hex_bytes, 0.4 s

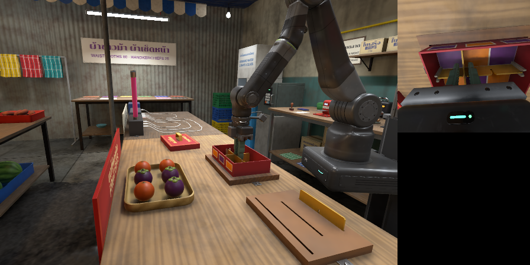R 158 278 788, 0 100 0, 28 0 -96, 20. Base. Camera 316, 0 24 97, 100 -1 0

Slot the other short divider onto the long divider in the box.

7FE7FF7A7800800800D16800800800
